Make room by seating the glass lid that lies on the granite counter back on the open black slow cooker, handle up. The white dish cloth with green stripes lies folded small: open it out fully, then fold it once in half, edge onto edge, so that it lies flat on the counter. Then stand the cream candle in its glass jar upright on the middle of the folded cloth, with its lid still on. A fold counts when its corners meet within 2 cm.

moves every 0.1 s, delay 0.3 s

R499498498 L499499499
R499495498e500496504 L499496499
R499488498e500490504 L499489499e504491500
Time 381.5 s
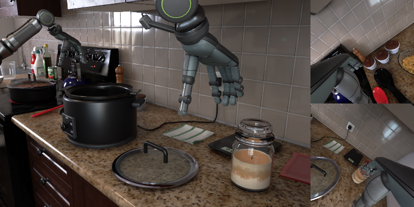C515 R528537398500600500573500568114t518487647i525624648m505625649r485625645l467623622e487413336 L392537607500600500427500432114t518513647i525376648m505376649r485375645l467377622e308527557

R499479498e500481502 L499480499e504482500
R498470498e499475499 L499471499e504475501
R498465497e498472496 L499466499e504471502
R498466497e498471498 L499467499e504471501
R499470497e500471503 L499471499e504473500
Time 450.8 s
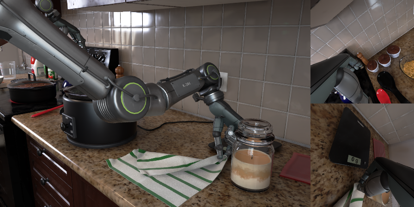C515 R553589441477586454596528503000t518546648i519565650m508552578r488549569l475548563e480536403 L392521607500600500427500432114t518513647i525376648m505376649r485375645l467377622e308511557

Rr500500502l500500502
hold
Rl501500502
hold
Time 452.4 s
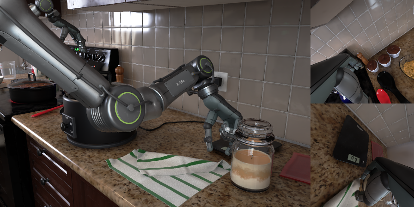C515 R548583441482588456596525512024t518527648i518585649m508552588r488548579l475546570e476542398 L392521607500600500427500432114t518513647i525376648m505376649r485375645l467377622e308511557

R450500488512479499500
R450501486513479500500
R451501485513479502500
R451500485513479503500
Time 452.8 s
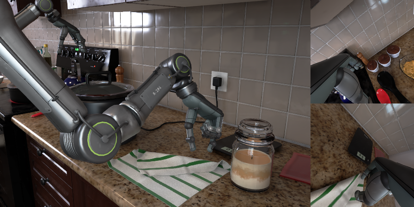C515 R534581439495593464592519535024t518527648i518585649m508552588r488548579l475546570e464555385 L392521607500600500427500432114t518513647i525376648m505376649r485375645l467377622e308511557

R452500485513479503500
R453500485513479504500
R454501486512479504500
R455502486512479505500
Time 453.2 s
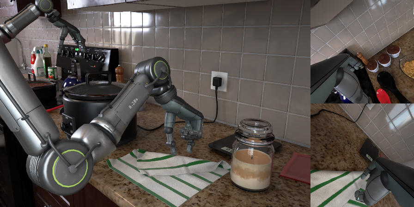C515 R519581435502597477581512557024t518527648i518585649m508552588r488548579l475546570e452563371 L392521607500600500427500432114t518513647i525376648m505376649r485375645l467377622e308512557

R460505488511481505500
R469509490509485505500
R479509494506490504500
hold
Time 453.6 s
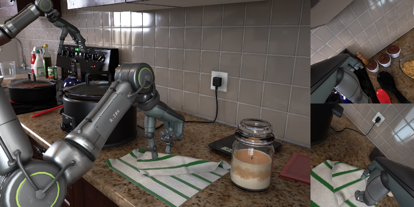C515 R504582432503599490565506576024t518527648i518585649m508552588r488548579l475546570e443566356 L392521607500600500427500432114t518513647i525376648m505376649r485375645l467377622e308512557

R495503498
R498501499501499501500
hold
hold
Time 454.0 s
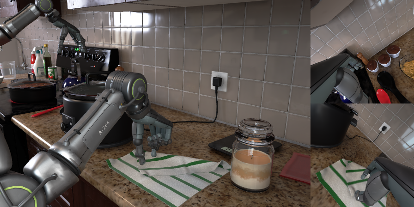C515 R495584430500600498554502584024t518527648i518585649m508552588r488548579l475546570e439566347 L392521607500600500427500432114t518513647i525376648m505376649r485375645l467377622e308512557

R499505496500502500500
R498512495500505500500
R497519493501507500500
R497521493501508500500
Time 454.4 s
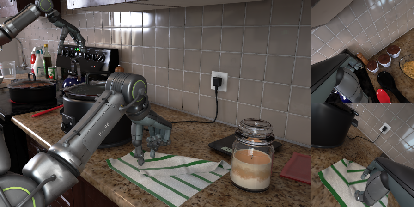C515 R495585430499600498553502585024t518527648i518585649m508552588r488548579l475546570e439566346 L392521607500600500427500432114t518513647i525376648m505376649r485375645l467377622e308512557

R498520494501507499500
R499515496
R499509497
hold
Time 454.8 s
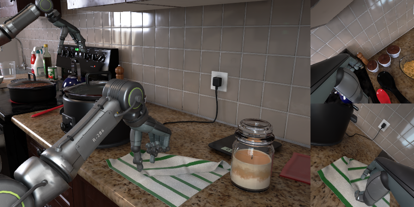C515 R494590429498600499558502581024t518527648i518585649m508552588r488548579l475546570e434567345 L392521607500600500427500432114t518513647i525376648m505376649r485375645l467377622e308512557

R500501499500500500500
hold
R500500499
hold
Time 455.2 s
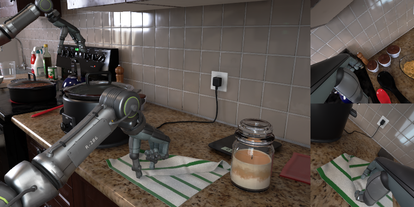C515 R494593428499600499561501579024t518527648i518585649m508552588r488548579l475546570e430568345 L392521607500600500427500432114t518513647i525376648m505376649r485375645l467377622e308512557

Ri500501500
hold
R500500499
hold
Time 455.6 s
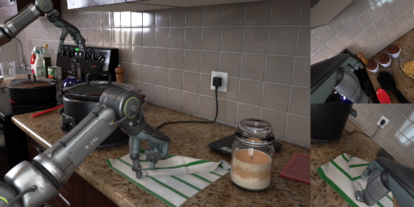C515 R494594428499600499561501579024t518527648i518585649m508552588r488548579l475546570e430568345 L392521607500600500427500432114t518513647i525376648m505376649r485375645l467377622e308512557

Ri499501500
hold
hold
R501500500t500503500i500497500
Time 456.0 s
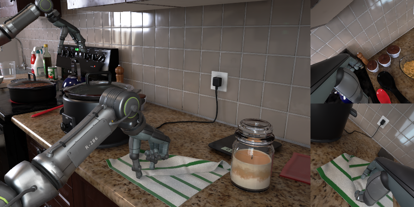C515 R494594428499600499561501579024t518527648i518585649m508552588r488548579l475546570e430568345 L392521607500600500427500432114t518513647i525376648m505376649r485375645l467377622e308512557

R503500501t500505500i500496500
R503500502i500496500
R503500502t500504500i500496500
R503500502t500504500i500496500
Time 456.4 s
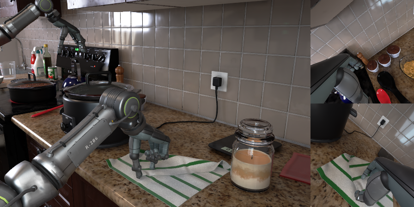C515 R494594428499600499561501579024t518527648i518585649m508552588r488548579l475546570e430568345 L392521607500600500427500432114t518513647i525376648m505376649r485375645l467377622e308512557

R503500503t500504500i500496500
R503500503t500504500i500496500
R503500502499500501500t500504500i500497500
R503500502t499504500i500497500
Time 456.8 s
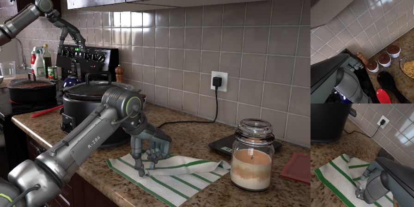C515 R495594429499600499561501579015t518533648i518579649m508552588r488548579l475546570e431568346 L392521607500600500427500432114t518513647i525376648m505376649r485375645l467377622e308512557

R503500502t499504500i500497501
R503500503t500504500
R503500502t500504500i500497501
R502500502t500504500i500496500
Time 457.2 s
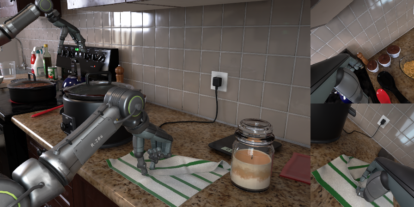C515 R496594430499600499561502579008t518538648i518574649m508552588r488548579l475546570e432568348 L392521607500600500427500432114t518513647i525376648m505376649r485375645l467377622e308512557

R502501501t500504500i501495500
Rt500505500i501495500
Rt500505500i501495500
R500500499t500505500i501495500
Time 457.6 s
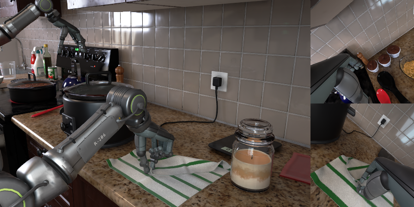C515 R497594432498600498561502579000t518542648i519568649m508552588r488548579l475546570e433568349 L392521607500600500427500432114t518513647i525376648m505376649r485375645l467377622e308512557

Rt500505500i501495499
Rt500507499i501494498
Rt500506499i500497499
Rt501509497i501492498m500500499r500500499
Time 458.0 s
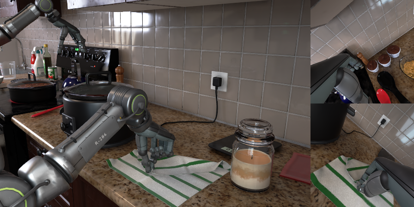C515 R497593432498600498561502579000t518546649i520564650m508552588r488548579l475546570e433568350 L392521607500600500427500432114t518513647i525376648m505376649r485375645l467377622e308512557

Rt501512496i502488496m500500496r500500496l500500497
R500497500t501515495i502485495l501500497
R501489503499499500500m500500496r500500496l501501497
R503478508499497501500m500500496r500500497l501501497
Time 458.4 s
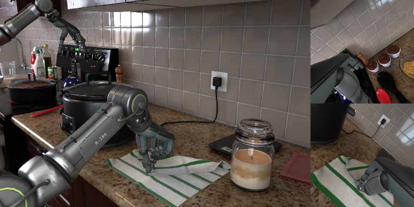C515 R497593432498600498561502579000t518547649i520564650m508552588r488548579l475546570e434568350 L392521607500600500427500432114t518513647i525376648m505376649r485375645l467377622e308512557

R505468514498495501500m500500496r500500497
R506466516498494502500m500500496r500500497l500500497
R506470516498494502500m500500496r500501497l500500497
R505478512499495501500r500501497
